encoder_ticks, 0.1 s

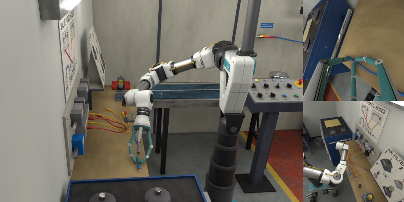R joints 64 23 -83 97 -103 45 -18, 450 224 897, 7 70 -71, -7 -71 -70, 16, tips 0 -18 200, 11 7 200, -11 6 199. Torso joints 390. Base. Camera 427 1265 1656, -2 -91 -41, -100 0 4
2775,2314,1101,3148,877,2563,1847,16,0,-18,200,11,7,200,-11,6,199,390,0,0,2048

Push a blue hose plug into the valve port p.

2771,2311,1098,3143,872,2559,1846,16,0,-18,200,11,6,200,-10,6,199,390,0,0,2048
